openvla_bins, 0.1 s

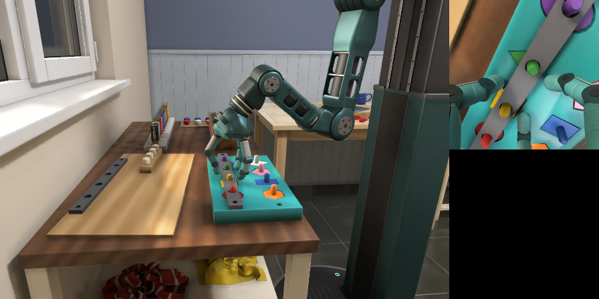R 18 52 801, -5 95 31, 99 2 10, 57, tips 0 -36 152, 31 18 152, -32 19 152. Base. Camera 1154, 1 -95 -31

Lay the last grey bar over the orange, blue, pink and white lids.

120 121 126 127 128 129 96 128 128 128 128 128 128 128 128 128 128 128 128
